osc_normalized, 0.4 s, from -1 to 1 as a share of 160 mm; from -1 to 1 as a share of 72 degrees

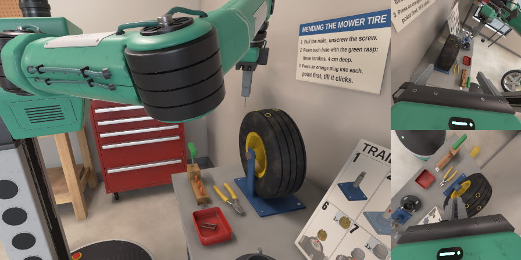R 573 -270 366, 3 22 -97, 61 77 19, 9. L 677 27 424, -12 -80 -58, -97 -2 23, 110. Base. Camera 254 -846 483, 27 91 -32, 95 -30 -6

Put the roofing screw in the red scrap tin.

[-0.370, -0.148, -0.249, 0.090, 0.009, -0.210, 1.00, 0.000, -0.002, 0.000, 0.000, 0.000, 0.000, -1.00, 0.000, 0.000, 0.000]
